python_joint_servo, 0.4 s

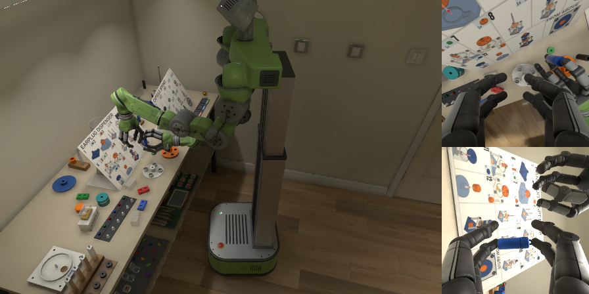R joints -28 -25 16 90 -105 -30 125, 540 -66 141, 100 8 4, -3 -5 100, 55, tips 18 -36 146, 18 35 147, -18 36 147, -18 -36 146. L joints -21 19 63 26 54 -140 125, 574 12 202, -1 0 -100, -64 -76 0, 28, tips 18 22 147, 18 -22 146, -18 -22 146, -18 22 146. Torso joints 751. Base. Camera 116 1186 1150, 1 -77 -64, -100 -1 -1
right.servo_j([-0.495, -0.432, 0.281, 1.576, -1.838, -0.528, 2.179])
right.gripper.move(0.055)
right.move_thumb(0.018, -0.036, 0.146)
right.move_index(0.018, 0.035, 0.147)
right.move_middle(-0.018, 0.036, 0.147)
right.move_ring(-0.018, -0.036, 0.146)
left.servo_j([-0.359, 0.333, 1.103, 0.462, 0.943, -2.447, 2.174])
left.gripper.move(0.028)
left.move_thumb(0.018, 0.022, 0.147)
left.move_index(0.018, -0.022, 0.146)
left.move_middle(-0.018, -0.022, 0.146)
left.move_ring(-0.018, 0.022, 0.146)
torso.move(0.751)
base.move(0.000, 0.000, 0.000)

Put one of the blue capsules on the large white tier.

right.servo_j([-0.501, -0.448, 0.297, 1.552, -1.901, -0.535, 2.220])
right.move_thumb(0.018, -0.035, 0.147)
right.move_middle(-0.018, 0.007, 0.139)
right.move_ring(-0.018, -0.007, 0.139)
left.servo_j([-0.471, 0.676, 0.775, 0.371, 0.835, -2.289, 2.176])
left.move_index(0.018, -0.022, 0.147)
left.move_middle(-0.018, -0.022, 0.147)
left.move_ring(-0.018, 0.022, 0.147)
torso.move(0.749)
